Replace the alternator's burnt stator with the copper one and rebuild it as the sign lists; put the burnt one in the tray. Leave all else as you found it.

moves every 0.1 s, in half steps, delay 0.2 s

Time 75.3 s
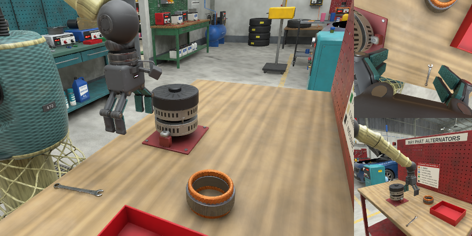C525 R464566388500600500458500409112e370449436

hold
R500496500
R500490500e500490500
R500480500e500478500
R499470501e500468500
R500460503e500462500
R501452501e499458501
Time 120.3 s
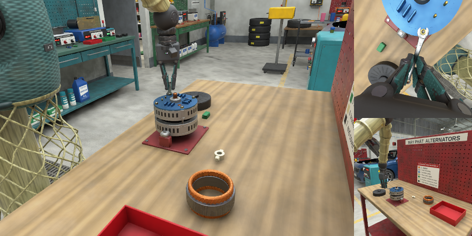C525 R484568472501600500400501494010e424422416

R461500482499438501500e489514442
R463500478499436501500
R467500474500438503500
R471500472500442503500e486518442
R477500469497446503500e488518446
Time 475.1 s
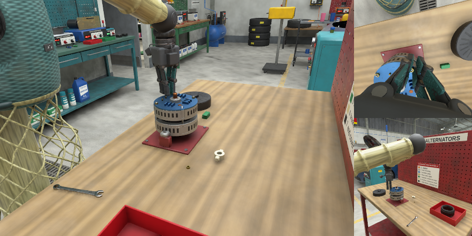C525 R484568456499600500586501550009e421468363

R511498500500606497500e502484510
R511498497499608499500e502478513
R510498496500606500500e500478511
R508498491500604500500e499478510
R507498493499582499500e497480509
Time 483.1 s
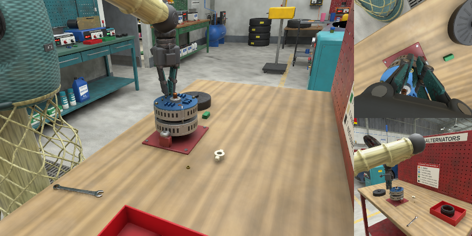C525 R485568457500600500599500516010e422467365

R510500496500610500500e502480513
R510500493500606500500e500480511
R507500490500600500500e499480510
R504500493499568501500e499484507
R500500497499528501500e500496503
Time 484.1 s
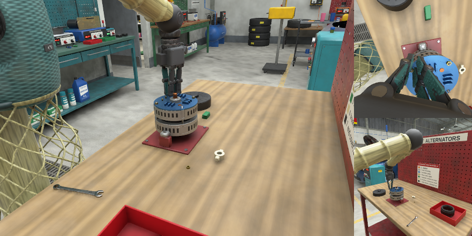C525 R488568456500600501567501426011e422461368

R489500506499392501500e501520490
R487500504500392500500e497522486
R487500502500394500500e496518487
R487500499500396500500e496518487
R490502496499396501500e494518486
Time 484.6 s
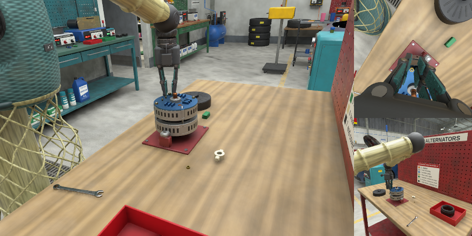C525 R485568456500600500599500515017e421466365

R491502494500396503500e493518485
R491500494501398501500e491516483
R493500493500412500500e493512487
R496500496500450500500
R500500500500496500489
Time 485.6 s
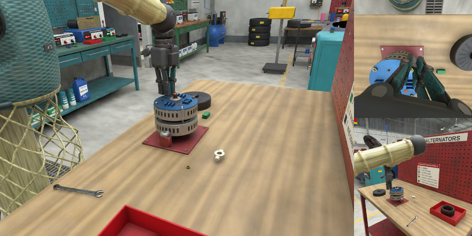C525 R483568456500600500575500566010e420469362

R510500501500606500500e504484513
R510500498500606500500e504482513
R510500496499608499500e502482510
R508500494499606499500e502480513
R507500493500604500504e500480511
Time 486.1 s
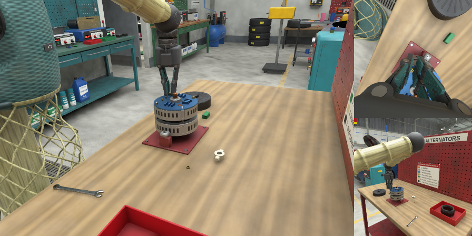C525 R486568457499600501597501474010e422465366

R506500494500582500500e500484508
R501500496499542501500
R497500500499492501510
R493500504500444500507e500512494
R492502506500410500500e500522489
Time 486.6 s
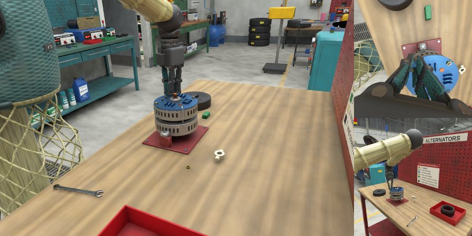C525 R488568455499600500560501420012e422461368

R490500504500394500500e500522489
R489500506500392500500e498516490
R487502504500394500500e498518490
R487502502499394501500e498518490
R490500499500396503500e497518489
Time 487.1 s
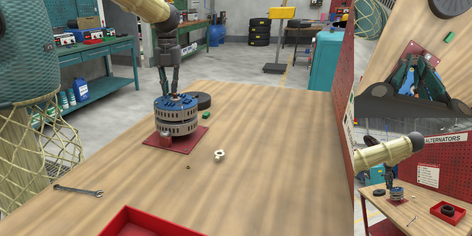C525 R485568456500600500600500504016e422466365

R491500494501396501500e493520485
R490500493500398500500e493520485
R490500493500398500500e493518485
R494502494500426500500e494512489
R500500497500466500490
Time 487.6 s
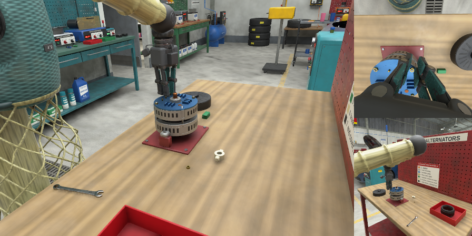C525 R482568455500600499554501584016e420470361

R503500503500518500500
R504500507500566500500e506494508
R507500510500594500500e509488514
R509500508500602500500e509488514
R510502507500604500500e507484515
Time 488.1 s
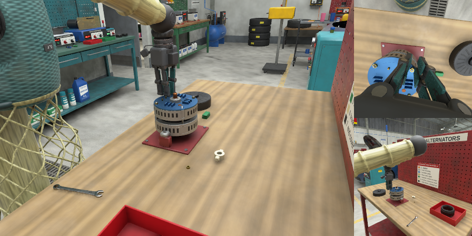C525 R483568456500600499574501567017e421469362

R510502504500604500500e506482514
R510502501500604500500e504482513
R510502498500606500500e503482511
R510502496500608500500e502484510
R508502494499606499500e500482508
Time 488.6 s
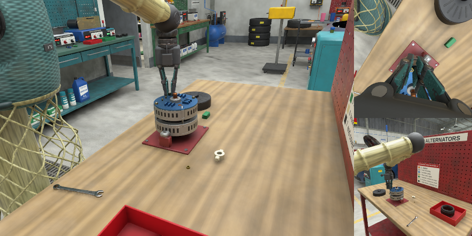C525 R486568456499600500597501476010e422465366

R507502493499600499500e499480510
R504502496499568499500e499486507
hold
R500500500500504500500
hold
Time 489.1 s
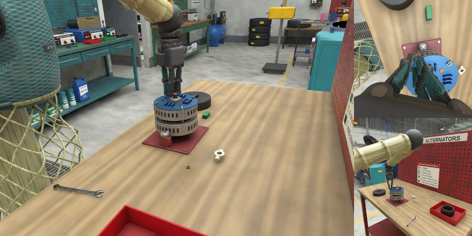C525 R488568455500600500559500419010e422461368

hold
R494500503500458500510
R492500506500416500507e501516493
R490502507500398500500e501522490
R489502506500394500500e500522489
R487502504500392500500e498520487
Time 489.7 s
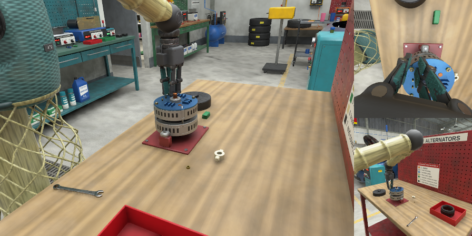C525 R487568456499600500585501448017e422464367

R487502502500394500500e498518490
R489502500500396500500e496518487
R490502496499396501500e496520487
R491502494500396503500e494518486
R491502494501398501500e491516483
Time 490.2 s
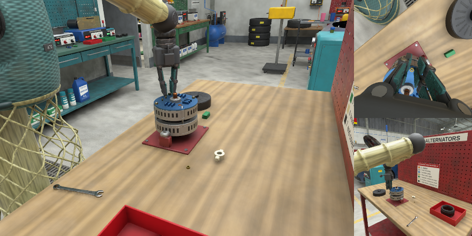C525 R484568456500600499590500543017e421468363

R491502494500412500500e493512487
R496502496500450500500e497508494
R500502500500496500489
R504502504500548500500e504496507
R507502507500584500500
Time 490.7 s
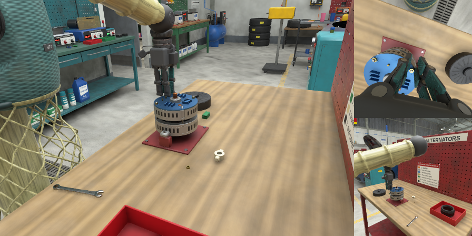C525 R482568455500600499542500591017e420471361

R510500507500600500500e509488514
R510500504500606500500e507488513
R511500503500608500500e507488513
R511500500500608500500e506482514
R511502497500608500500e503482511
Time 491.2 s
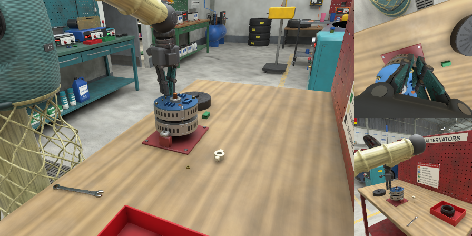C525 R484568457500600500590500543009e421468364

R510502496500610500500e502480513
R510502493500608500500e502480513
R507502490499606501500e500480511
R503502491499584501500e500484508
R500502494497544500500e500492503
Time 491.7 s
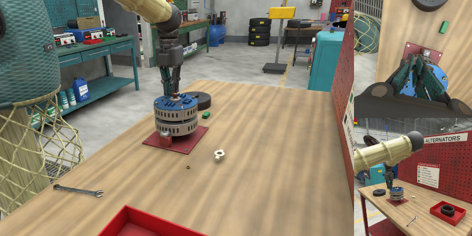C525 R488568456500600501579501439009e422462367

R496502499500496500510
R492502503499446501508
R490502504499412501500e501516493
R492502506500396500500e500524489
R489502506500392500500e498522487
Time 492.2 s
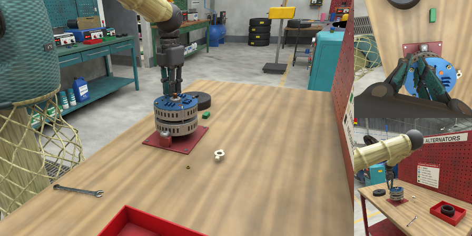C525 R487568456500600500573501432018e422462367

R486502503500394500500e497518489
R487502502500396503500e497522486
R490502499499396501500e497518489
R490502496500396500500e493516485
R489502495501396501500e491518483
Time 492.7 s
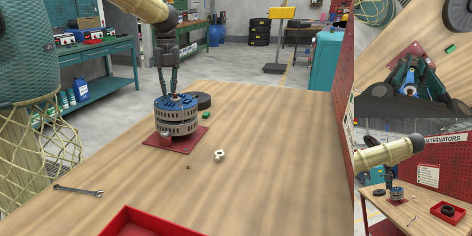C525 R484568456499600499597501523017e421467364

R491502492500398503500e493518485
R497502494500424500500e494512489
R499502499500466500489
R500502503501518501500
R504502507501566501500e507492513
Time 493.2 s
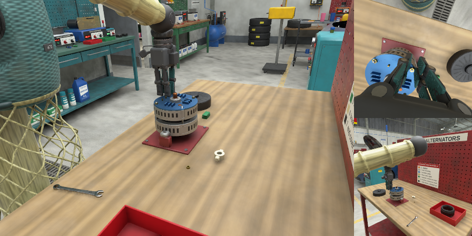C525 R482568455501600499541500591017e420471361

R507502507500594500500e509490514
R510502507500604500500e509488514
R510502504500606500500e509484517
R511502503500608500500e506484514
R511502500500608500500e504484513
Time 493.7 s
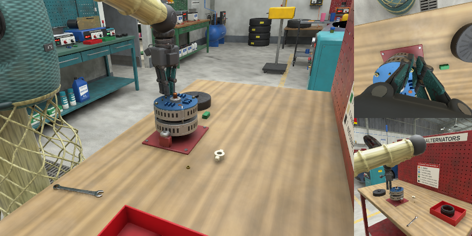C525 R484568456499600500590501544009e421468364

R510502498499608499500e503484511
R510502496499610499500e502482510
R508502494500610500500e500480508
R506502491500602500500e499482507
R503502494500568500500
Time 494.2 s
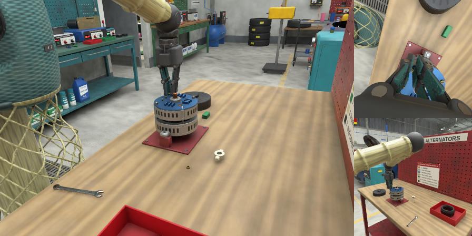C525 R487568456500600500591500458009e422464366

R500502497500530500500
hold
hold
R494502503499460501508
R490502504499418501500e501516493
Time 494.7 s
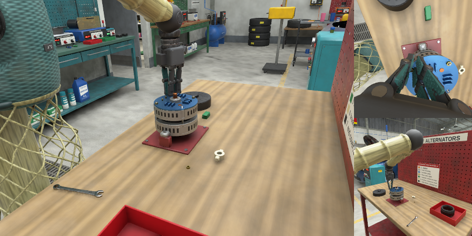C525 R488568455500600501559500419009e422462368

R489502506500398500500e501524490
R490504504501394501500e498524487
R489504503500392503500e500522489
R489504503499394501500e498520487
R487504502500396500500e496518487
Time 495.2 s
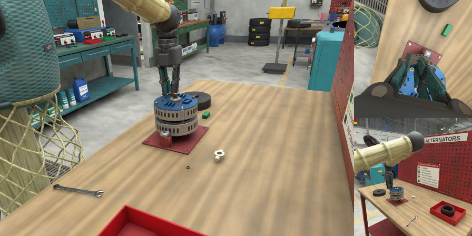C525 R486568456500600500599500486017e422466365

R489504497501396501500e493520485
R489502495501396501500e493520485
R491502494500398503500e494518486
R496502493500412503500e496512490
R499502496501448501500e497508494
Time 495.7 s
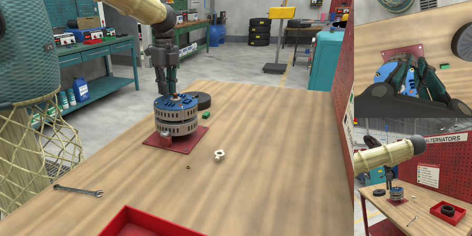C525 R483568456500600499574500567017e420470362

R500504500500496500489
R502502507500548500500e506496508
R504502510500586500500
R510502507500602500500e507490513
R511502505500604500500e509490514
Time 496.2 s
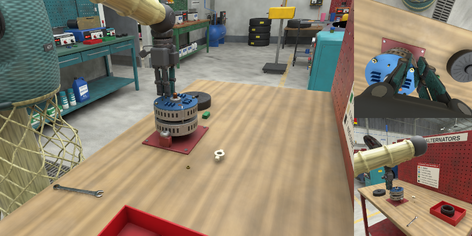C525 R482568455500600499554501584017e420470361

R511502503501606499500e507490513
R510502501500606500500e506482514
R510502498500608500500e504484513
R510502496500610500500e502484510
R508502494500608500504e502484510
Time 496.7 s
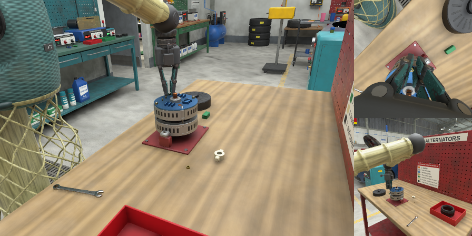C525 R485568457499600500600501504010e422467365

R507502493500604500500e499482507
R504502493499582499500e500484508
R501502496500544500500
R497502500500494500510
R493502504500444500507e501508499
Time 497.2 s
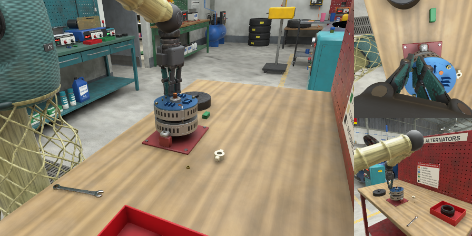C525 R488568455500600500560500420009e422462367

R492504506499410501500e503518494
R492504506499396501500e501522490
R490504507500394500500e500522489
R489504506501392501500e498520487
R487502502501394501500e496518487
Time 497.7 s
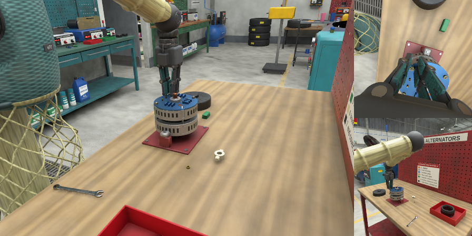C525 R486568456499600499593500464017e422465366

R489502497501396501500e493520485
R490502496501396501500e493524482
R491502494501396501500e494520486
R493502493499398501500e494512489
R496502493500424500500e493512487
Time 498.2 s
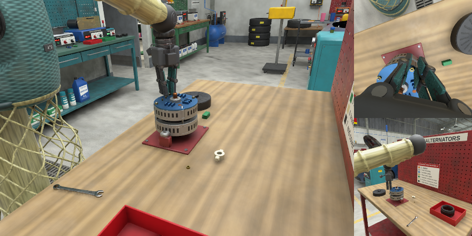C525 R483568456500600500576500565017e420470362

R499502499501466501490
R501502501501518501500
R504502507500566500500e506494508
R507502507500596500500e507490513
R509502506500606500500e507488513
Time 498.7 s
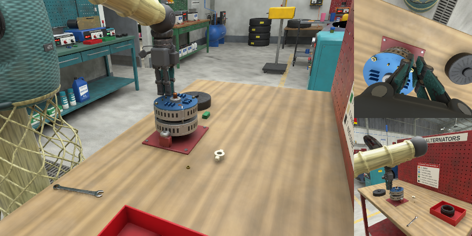C525 R482568455500600500547500588009e420471361

R510502504500606500500e507484515
R511502503500606500500e506482514
R511502500500608500500e506484514
R511502497500610500500e504484513
R510502496500610500500e503484511
